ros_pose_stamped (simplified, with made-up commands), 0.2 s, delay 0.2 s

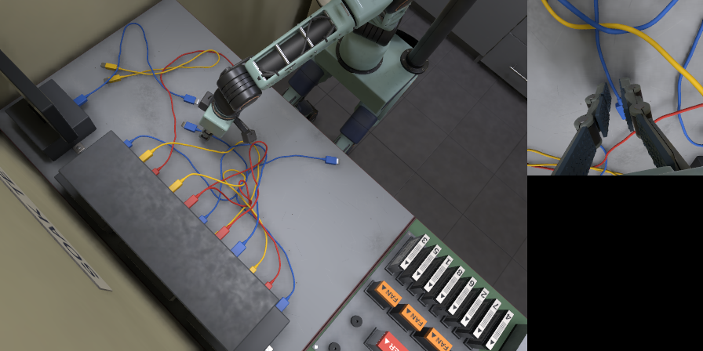R 563 -100 847, 8 -25 -97, 96 29 0, 15. Base. Camera 851 229 1786, -31 -15 -94, -69 71 12
pose: {position: {x: 0.5628, y: -0.0998, z: 0.8469}, orientation: {x: 0.590, y: 0.797, z: -0.077, w: 0.107}}
gripper: {position: 0.0154}
base: {forward: 0.0000, left: 0.0000, turn_left: 0.000}

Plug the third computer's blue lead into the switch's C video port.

pose: {position: {x: 0.5631, y: -0.1000, z: 0.8529}, orientation: {x: 0.590, y: 0.797, z: -0.076, w: 0.107}}
